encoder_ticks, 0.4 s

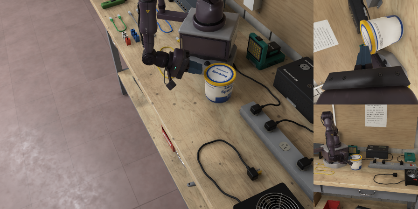R joints 29 48 4 123 -137 -74 -82, 232 27 139, -29 89 -35, 11 -33 -94, 0. Camera 1055 271 908, -60 -31 -74, -37 92 -9
2375,2598,2088,3446,486,1204,1117,0

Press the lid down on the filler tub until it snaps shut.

2284,2436,2097,3586,541,1394,1160,0
